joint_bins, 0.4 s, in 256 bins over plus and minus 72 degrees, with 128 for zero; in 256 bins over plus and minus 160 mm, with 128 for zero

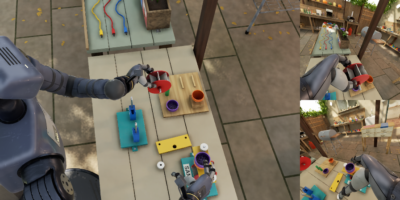R joints 17 80 -28 116 -83 27 -140, 500 -262 303, 7 76 -64, 100 -9 0, 96, tips 15 -12 123, 21 106 124, 4 106 125, -13 107 122, -28 104 102. L joints 27 11 -42 123 -30 -111 115, 537 129 299, 71 -19 -67, -26 -96 0, 43, tips 15 -18 124, 24 -75 125, 6 -76 125, -10 -43 56, -22 -42 51. Torso joints 791. Base. Camera 189 -553 1403, 23 46 -86, 91 -41 2

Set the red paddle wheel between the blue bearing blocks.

128 128 128 128 128 128 128 255 128 128 128 128 128 128 128 128 128 128 128 128 128 128 128 104 130 114 138 108 131 139 74 129 128 127 128 128 128 128 128 128 128 128 128 128 128 128 128 128 128 128
